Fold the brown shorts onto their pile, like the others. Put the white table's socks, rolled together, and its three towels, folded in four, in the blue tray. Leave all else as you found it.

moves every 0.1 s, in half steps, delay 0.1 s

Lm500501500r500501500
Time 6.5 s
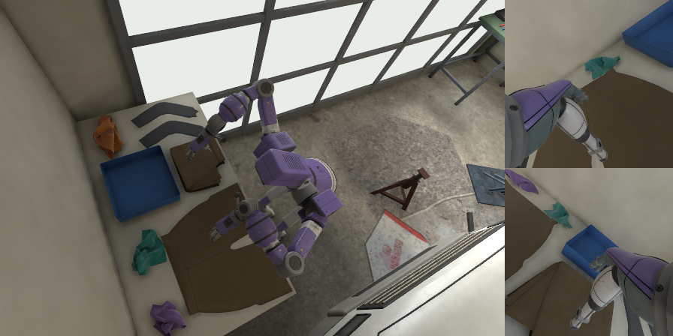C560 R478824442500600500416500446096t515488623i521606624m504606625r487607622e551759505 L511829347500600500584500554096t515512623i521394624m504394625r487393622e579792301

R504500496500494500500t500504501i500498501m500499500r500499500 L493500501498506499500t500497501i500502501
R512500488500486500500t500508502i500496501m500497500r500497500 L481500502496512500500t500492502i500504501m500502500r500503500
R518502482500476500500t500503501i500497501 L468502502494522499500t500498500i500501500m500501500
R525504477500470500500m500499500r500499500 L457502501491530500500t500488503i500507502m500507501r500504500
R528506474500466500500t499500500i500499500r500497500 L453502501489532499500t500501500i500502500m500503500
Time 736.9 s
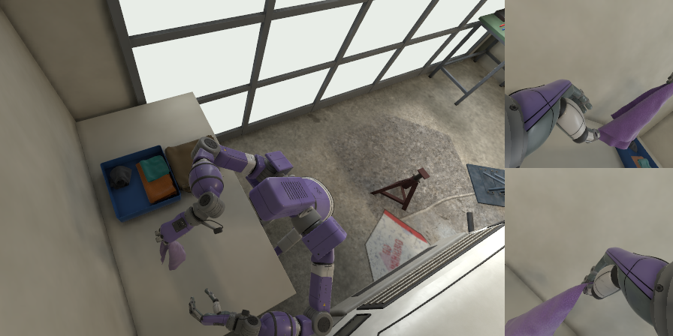C560 R460752313459591494427463443000t513542624i522549625m504548625r487547622e488745401 L491802273449526582586509551044t515482625i521424625m504424625r487424622e610810251

hold
hold
hold
hold
hold
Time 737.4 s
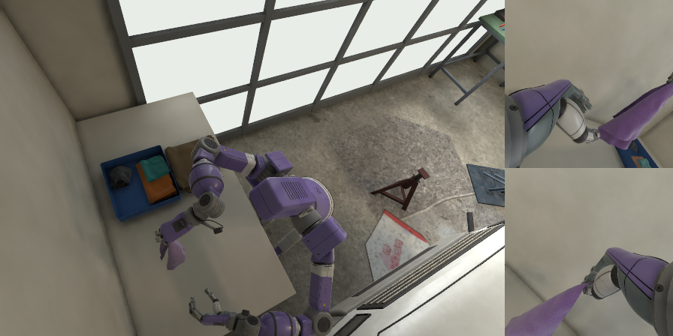C560 R460752313459591494427463443000t513542624i522549625m504548625r487547622e488745401 L491802273449526582586509551044t515482625i521424625m504424625r487424622e610810251

hold
hold
hold
hold
hold
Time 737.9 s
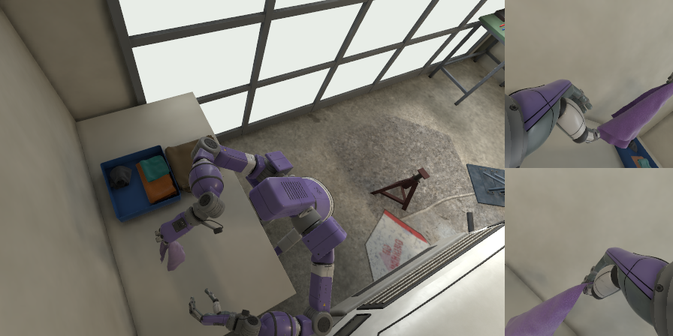C560 R460752313459591494427463443000t513542624i522549625m504548625r487547622e488745401 L491802273449526582586509551044t515482625i521424625m504424625r487424622e610810251

hold
hold
hold
hold
hold
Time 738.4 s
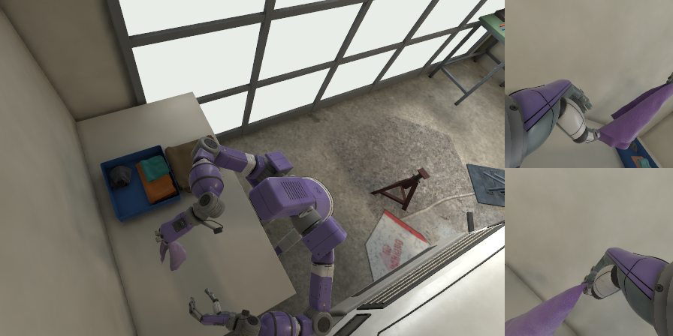C560 R460752313459591494427463443000t513542624i522549625m504548625r487547622e488745401 L491802273449526582586509551044t515482625i521424625m504424625r487424622e610810251

hold
hold
hold
hold
hold
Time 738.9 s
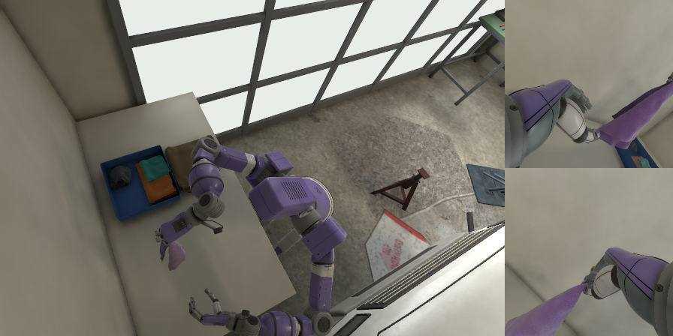C560 R460752313459591494427463443000t513542624i522549625m504548625r487547622e488745401 L491802273449526582586509551044t515482625i521424625m504424625r487424622e610810251

hold
hold
hold
hold
hold
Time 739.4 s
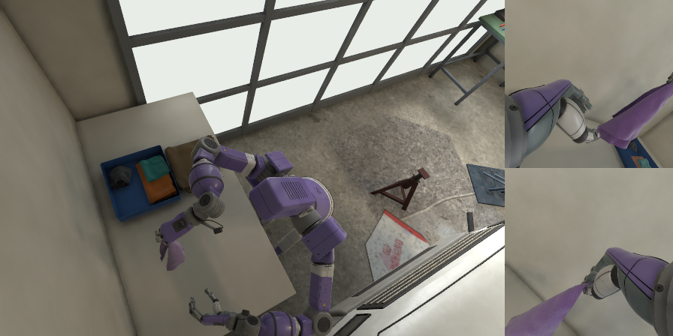C560 R460752313459591494427463443000t513542624i522549625m504548625r487547622e488745401 L491802273449526582586509551044t515482625i521424625m504424625r487424622e610810251

hold
hold
hold
hold
hold
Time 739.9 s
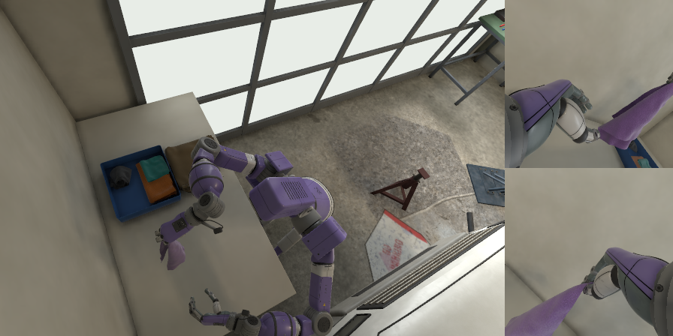C560 R460752313459591494427463443000t513542624i522549625m504548625r487547622e488745401 L491802273449526582586509551044t515482625i521424625m504424625r487424622e610810251

hold
hold
hold
hold
hold
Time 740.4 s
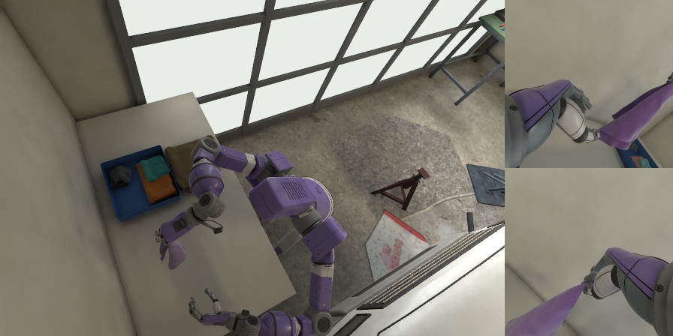C560 R460752313459591494427463443000t513542624i522549625m504548625r487547622e488745401 L491802273449526582586509551044t515482625i521424625m504424625r487424622e610810251

hold
hold
hold
hold
hold
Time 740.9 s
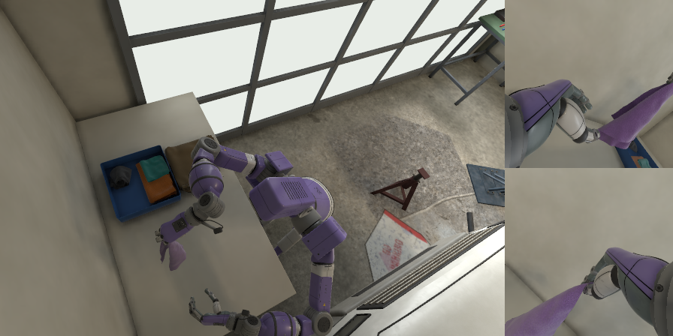C560 R460752313459591494427463443000t513542624i522549625m504548625r487547622e488745401 L491802273449526582586509551044t515482625i521424625m504424625r487424622e610810251

hold
hold
hold
hold
hold
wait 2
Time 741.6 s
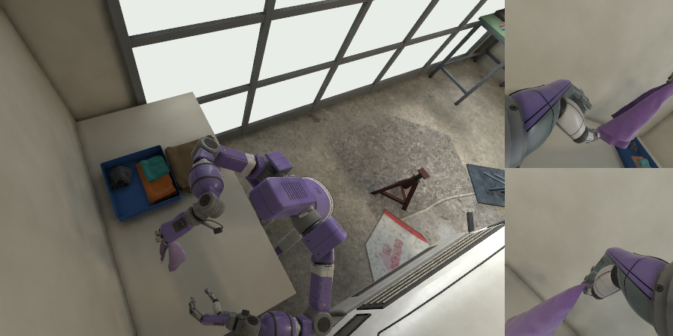C560 R460752313459591494427463443000t513542624i522549625m504548625r487547622e488745401 L491802273449526582586509551044t515482625i521424625m504424625r487424622e610810251

hold
hold
hold
hold
hold
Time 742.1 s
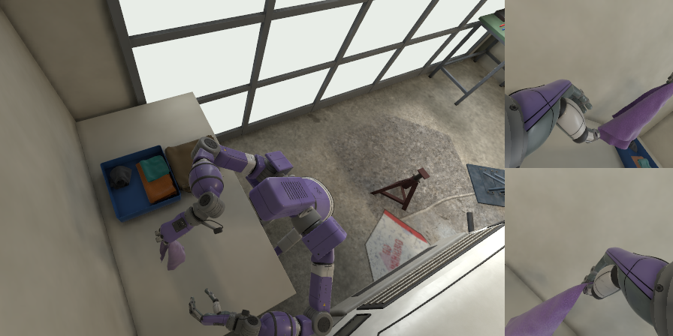C560 R460752313459591494427463443000t513542624i522549625m504548625r487547622e488745401 L491802273449526582586509551044t515482625i521424625m504424625r487424622e610810251

hold
hold
hold
hold
hold
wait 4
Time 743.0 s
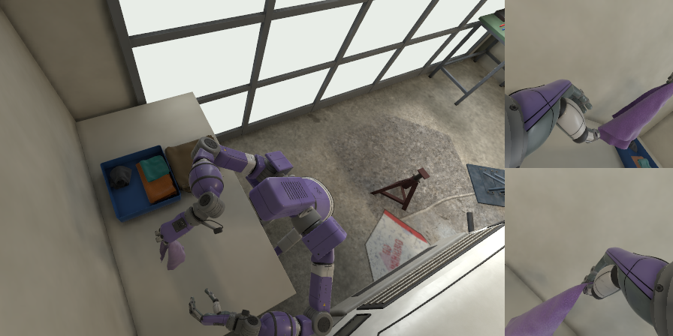C560 R460752313459591494427463443000t513542624i522549625m504548625r487547622e488745401 L491802273449526582586509551044t515482625i521424625m504424625r487424622e610810251

hold
hold
hold
hold
hold
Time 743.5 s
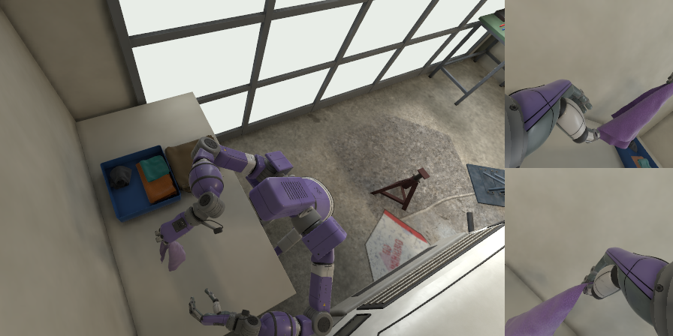C560 R460752313459591494427463443000t513542624i522549625m504548625r487547622e488745401 L491802273449526582586509551044t515482625i521424625m504424625r487424622e610810251

hold
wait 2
R501500498505502503500
R501500498513502504500
R500500496519504507500
R501500494521506506500
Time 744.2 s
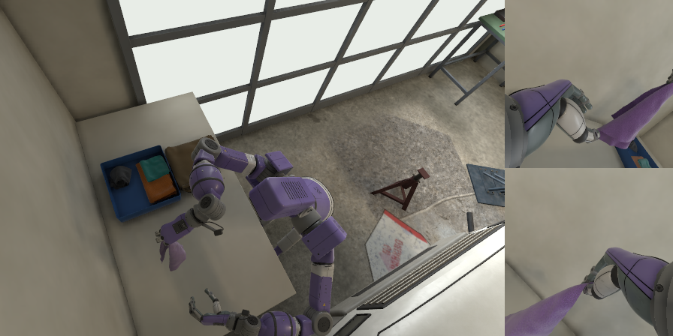C560 R460752313457590500427465442000t513542624i522549625m504548625r487547622e489744399 L491802273449526582586509551044t515482625i521424625m504424625r487424622e610810251

R501500494523506507500
R501500494525504508500
R501500494525504508500
R503500495525506508500
R503500495524506510500
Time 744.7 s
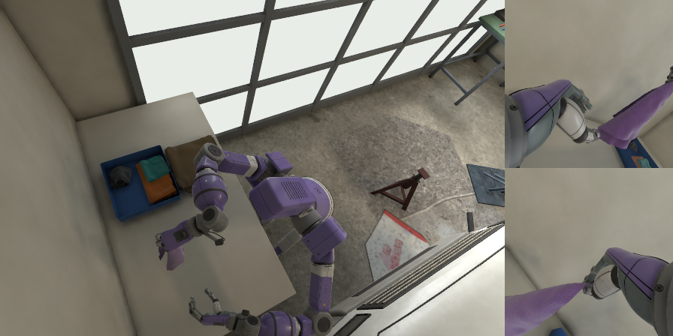C560 R460752313452585521426473438000t513542624i522549625m504549625r487547622e492740391 L491802273449526582586509551044t515482625i521424625m504424625r487424622e610810251

R500500496522506509500
R500500496525504508500
R501502494525504508500e520486468
R501502494525506508500
R500502496525506508500
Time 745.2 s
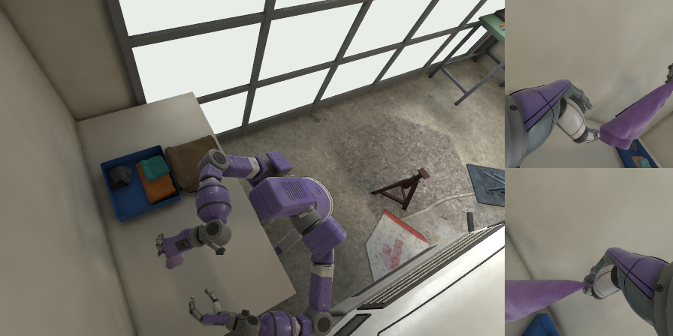C560 R460752312447575541425481437000t513542624i522549625m504549626r487547622e496737382 L491802273449526582586508551044t515482625i521424625m504424625r487424622e610810251

R500500496523504507500
R500502496523504507500
R500502496523506507500
R501502494525506508500
R501502494525504508500
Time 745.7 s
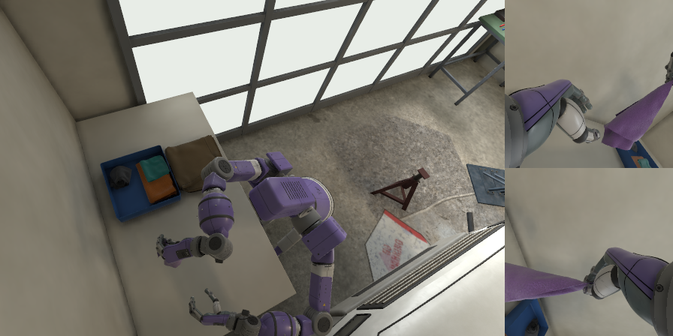C560 R460752312445561558423490437000t513543624i522549625m504549625r487547622e501736374 L491802273449526582586509551044t515482625i521424625m504424625r487424622e610810251

R500504496525504508500
R499502497517504506500
R499502497511502505500
R500500500505502503500
hold
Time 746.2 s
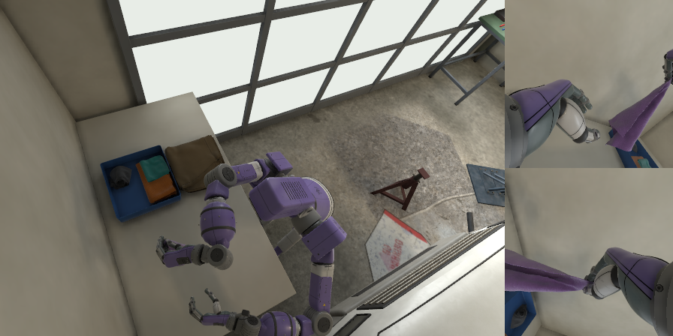C560 R459752311444547568421496439000t513543624i522549625m504549626r487547622e504736367 L491802273449526582586509551044t515482625i521424625m504424625r487424622e610810251

hold
hold
hold
hold
hold
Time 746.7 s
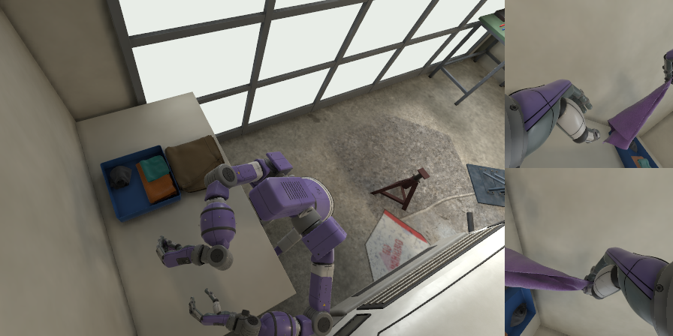C560 R460752311444547569421496439000t513543624i522549625m504549626r487547622e504736367 L491802273449526582586509551044t515482625i521424625m504424625r487424622e610810251

hold
hold
hold
hold
hold
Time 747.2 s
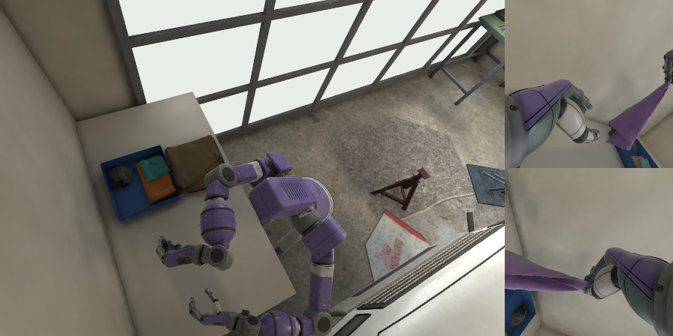C560 R460752311444547569421496439000t513543624i522549625m504549626r487547622e504736367 L491802273449526582586509551044t515482625i521424625m504424625r487424622e610810251

hold
hold
hold
hold
hold
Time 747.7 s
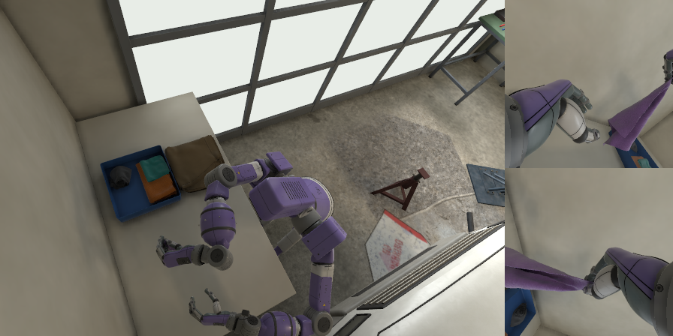C560 R460752311444547569421496439000t513543624i522549625m504549626r487547622e504736367 L491802273449526582586509551044t515482625i521424625m504424625r487424622e610810251

hold
hold
hold
hold
hold
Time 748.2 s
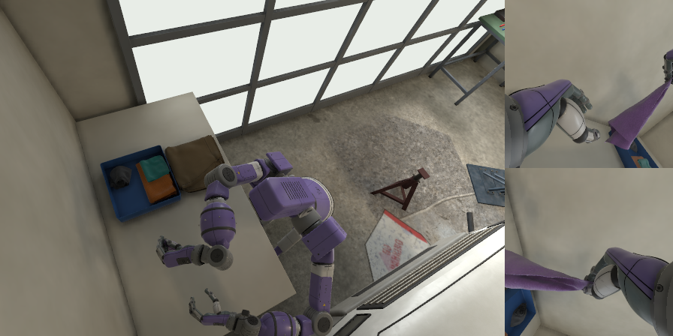C560 R460752311444547569421496439000t513543624i522549625m504549626r487547622e504736367 L491802273449526582586509551044t515482625i521424625m504424625r487424622e610810251

hold
hold
hold
hold
hold
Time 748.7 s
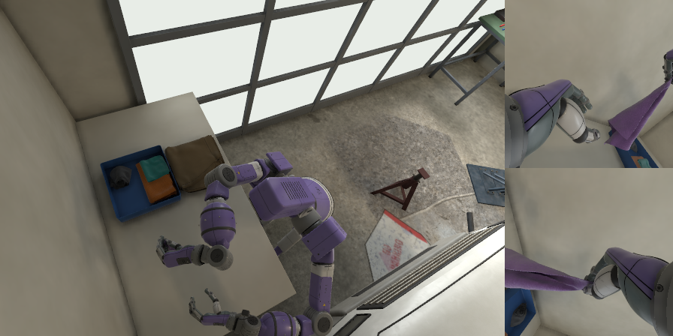C560 R460752311444547569421496439000t513543624i522549625m504549626r487547622e504736367 L491802273449526582586509551044t515482625i521424625m504424625r487424622e610810251

hold
hold
hold
hold
hold
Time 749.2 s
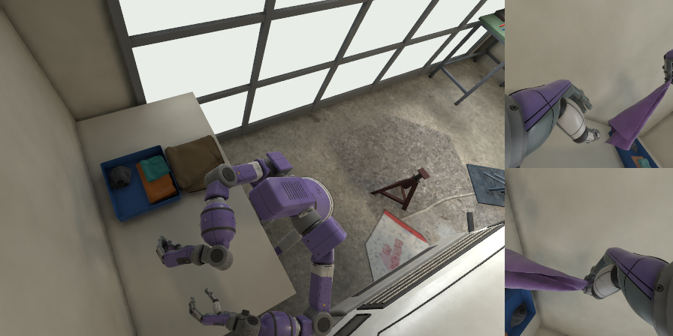C560 R460752311444547569421496439000t513543624i522549625m504549626r487547622e504736367 L491802273449526582586509551044t515482625i521424625m504424625r487424622e610810251

hold
hold
hold
hold
hold
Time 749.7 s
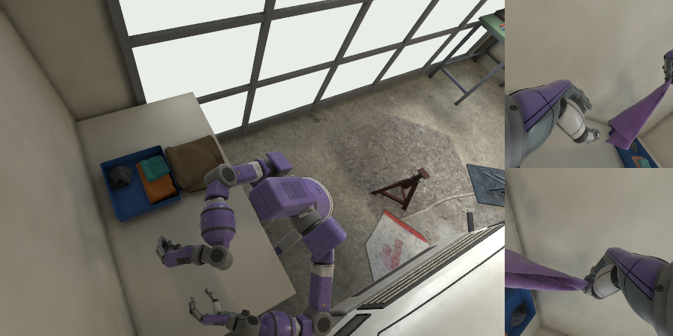C560 R460752311444547569421496439000t513543624i522549625m504549626r487547622e504736367 L491802273449526582586509551044t515482625i521424625m504424625r487424622e610810251

hold
hold
hold
hold
hold
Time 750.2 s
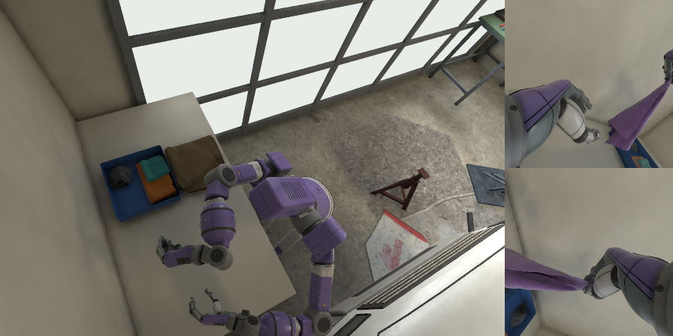C560 R460752311444547569421496439000t513543624i522549625m504549626r487547622e504736367 L491802273449526582586509551044t515482625i521424625m504424625r487424622e610810251

hold
hold
hold
hold
hold
hold
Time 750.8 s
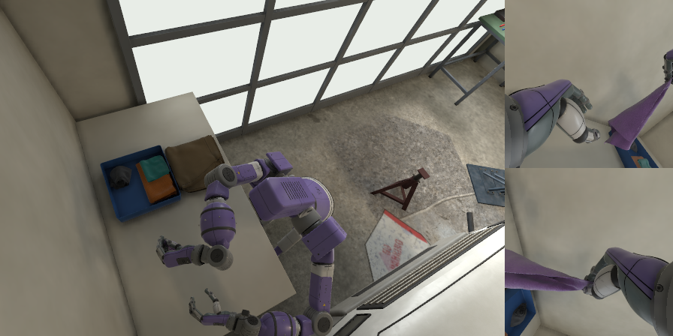C560 R460752311444547569421496439000t513543624i522549625m504549626r487547622e504736367 L491802273449526582586509551044t515482625i521424625m504424625r487424622e610810251

hold
hold
hold
hold
hold
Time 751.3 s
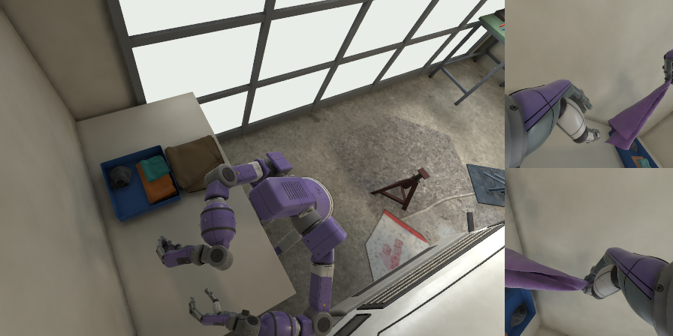C560 R460752311444547569421496439000t513543624i522549625m504549626r487547622e504736367 L491802273449526582586509551044t515482625i521424625m504424625r487424622e610810251

hold
hold
hold
hold
hold
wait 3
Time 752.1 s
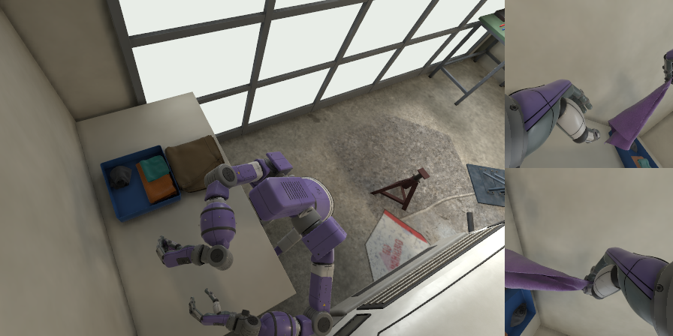C560 R460752311444547569421496439000t513543624i522549625m504549626r487547622e504736367 L491802273449526582586509551044t515482625i521424625m504424625r487424622e610810251

hold
hold
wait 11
R500498500 L506498510500490500500
R500494500 L513494520501482498500i500501500m500501500
R502492501 L516492526501478498500
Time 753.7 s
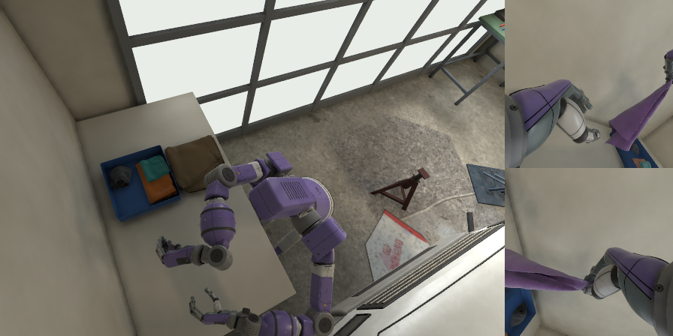C560 R459752311444547569421496439000t513543624i522549625m504549626r487547622e504736367 L492801274445526579583508555044t515482625i521424625m504424625r487424622e611809251

R502492501 L516492530501480498500t500499500
R500494500 L517492533501478498500r500501500
R498492499 L517490537501474498500
R501490498 L516486539503468499500
R500488500 L514484540503464499500e477562524
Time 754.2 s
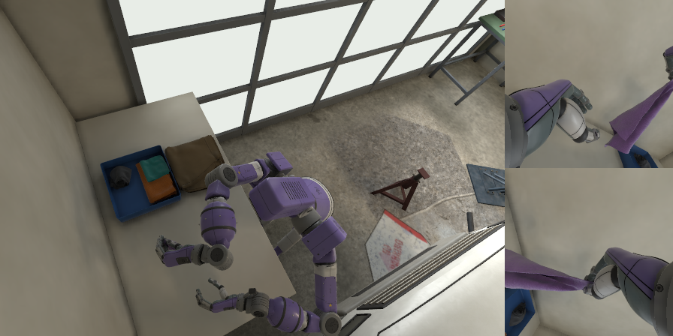C560 R459750311444547569421496439000t513543624i522549625m504549626r487547622e505736367 L496799282430527567570507571042t515482625i521425625m504425625r487424622e617807250

R500490500 L509484540503462499500t500499500i500501500m500501500e461554525
R500490500 L506486541501462498500e443548525
R500492500 L503486539501464498500i500501500r500501500
R500490500 L498486539502464496500
R499490502 L494484539504464497500t500499500i500501500m500501500
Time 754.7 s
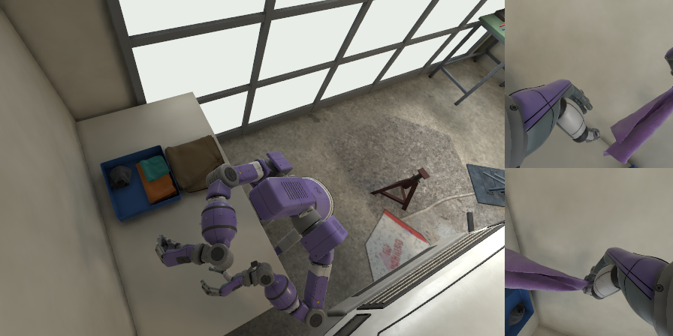C560 R460747311444547569421496439000t513543624i522549625m504549626r487547622e506735366 L498795291413527541544505590040t515481625i521426625m504426625r487425622e606821256

R499490502 L490488542502464496500
R500490500 L487488540501464498500t500499500i500501500r500501500
R500490500 L484488541501464498500e388498556
R500492500 L483488543502464496500t500499500i500501500m500501500e389486561
R500492500 L480486546502466496500e397488574
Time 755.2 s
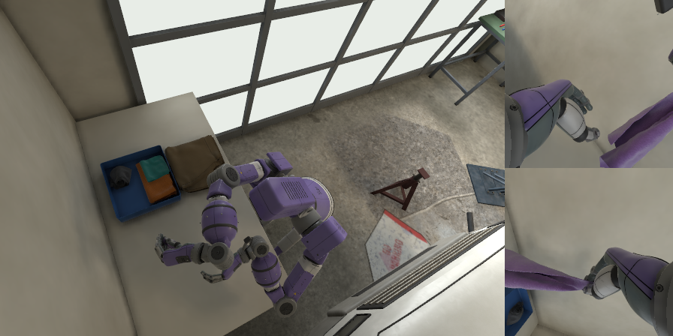C560 R460745311444547569421496439000t513543624i522549625m504549626r487547622e507734366 L495791300404527512513502599038t515480625i521427625m504426625r487426622e579825269

R500490500 L478484549501466498500t500499500r500501500e408536633
R500492500 L477486547501464498500e426562673
R500492500 L479490543502464496500e445548669
R500494500 L483492534502470496500e464516623
R500496500 L488494523501480498500e479502574
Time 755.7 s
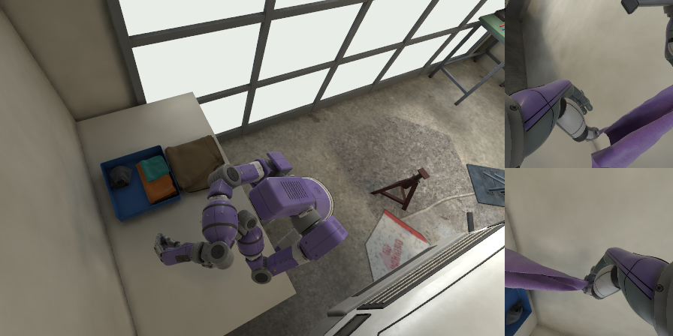C560 R459742311445547569421496439000t513543624i522549625m504549626r487547622e507734366 L490788310406529483482500598036t515479625i521428625m504427625r487427622e558832302

L492498512500490500500e490500538
L496500504
hold
hold
hold
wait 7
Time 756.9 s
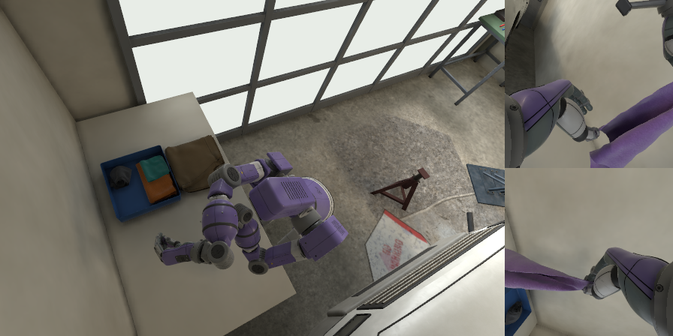C560 R459742311444547569421496439000t513543624i522549625m504549626r487547622e507733366 L489787312407529477476500597036t515479625i521428625m504427625r487427622e555833312

hold
hold
hold
L491502500t500499500i500501500m500501500
L479506497i500499500m499500500r500501500e496492489
L470508494t500495499i500502500m500501500e493484479
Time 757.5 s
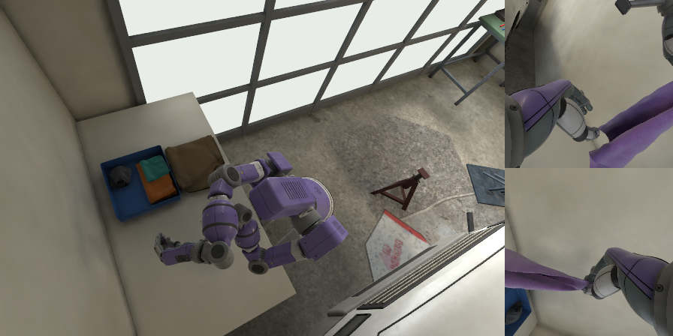C560 R460742311444547569421496439000t513543624i522549625m504549626r487547622e507733366 L487787312407529477476500597036t515479625i521428625m504428625r487427622e555833312

L465510489t500499500m500501500r500501500e492480471
L463512489t500496500e493480470
L462512486t500499500i500501500m500502500r500502500e491478469
L463510484t500496499i500502500e493478470
L466510483t500491498i500505499m500503499r500502500e494478471
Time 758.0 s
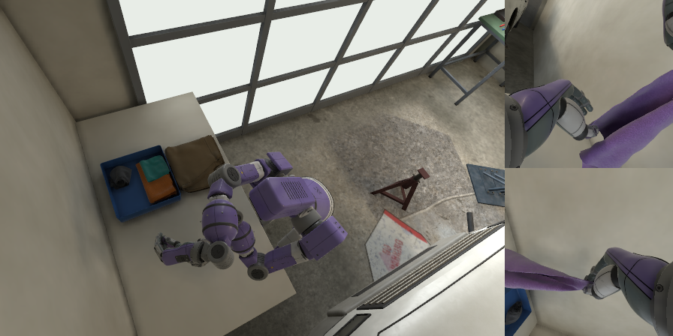C560 R459742311444547569421496439000t513543624i522549625m504549626r487547622e507733366 L478790309407529477475500597030t515475624i521430625m504430625r487429622e553828305

L476508486t499500500i501500500m500501500e496482476
L485506490t500504501i500499500e497488483
Le498492490
L496500498
L500500500t500501500
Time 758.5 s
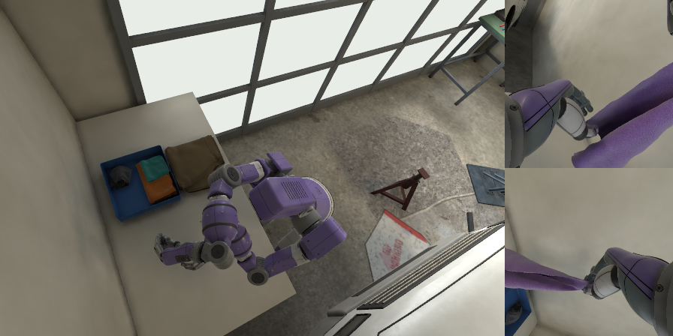C560 R459742311444547569421496439000t513543624i522549625m504549626r487547622e507733366 L473792306407529477476500597028t515475624i521431625m504431625r487431622e552824299

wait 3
Lt500497500i500503500m500503500r500503500
L499500502t500494499i500502500m500502500e498494495
Lt500499500i500500501e497490492
Lt500498500i500501500m500501500
Lt501490498i500506499m500504499
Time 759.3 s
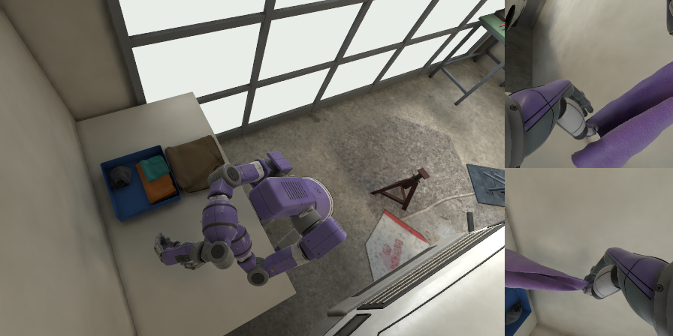C560 R459742311444547569421496439000t513543624i522549625m504549626r487547622e507733366 L473792307407529477476500597024t515472624i521432626m504433625r487434622e552822298

Lt500498500i500502500m500501500
Lt500494498i500505499m500502499r500503500
Lt499504501i500499500m500499500e499494493
Lt500495499i500503499m500502500
Lt501486496i500507498m500504499
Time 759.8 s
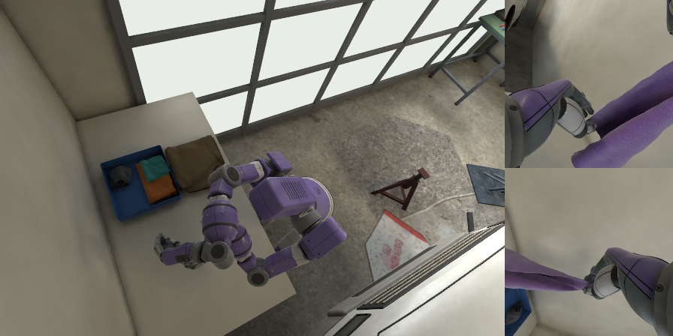C560 R459742311444547569421496439000t513543624i522549625m504549626r487547622e507733366 L473792307407529477476500597014t515466623i521438625m504435624r487436622e552822298

Lt500503501i500499501m500500501
Lt500502501i500499501m500501500r500504500
Lt500497499i500502499m500502499r500505500e498494495
L501500503t500502501i500501500m500503500r500502500
Lt500498500i500502500m500501500r500502500e497490492
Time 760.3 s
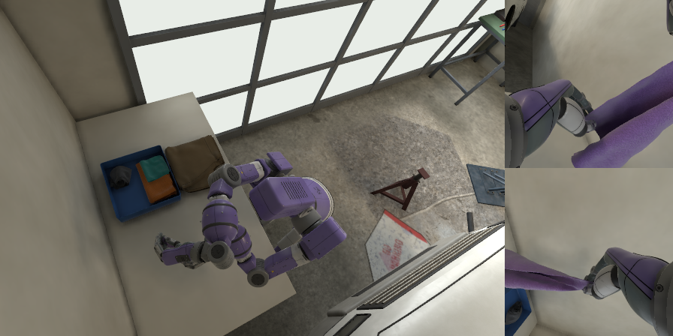C560 R459742311444547569421496439000t513543624i522549625m504549626r487547622e507733366 L473792307407529477476500597005t516460622i521441624m504439624r487440622e551821297

Lt501490496i500506498m500503499r500502500
Lt500504501i500498501m500499501r500499500
Lt500499500i499500500m500501500r500502500
Lt501491497i499505498m500503499
Lt502480492i500511496m500506498r500503500e498492495
